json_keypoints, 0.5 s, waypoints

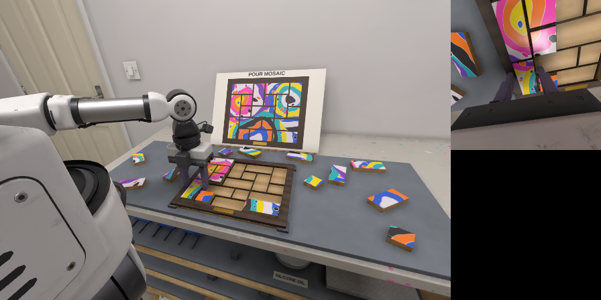R 592 79 41, -1 -1 -100, 1 -100 1, 48. Base. Camera 194 -193 389, 81 35 -47, 35 -93 -9
{"arm": {"points": [594.0, 79.6, 160.7, 592.2, 112.9, 40.5, 592.7, 44.4, 41.0]}, "base": [0.0, 0.0, 0.000]}

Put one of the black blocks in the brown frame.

{"arm": {"points": [621.4, 121.4, 185.4, 622.9, 154.7, 65.2, 617.3, 86.5, 65.7]}, "base": [-0.1, 0.0, 0.000]}
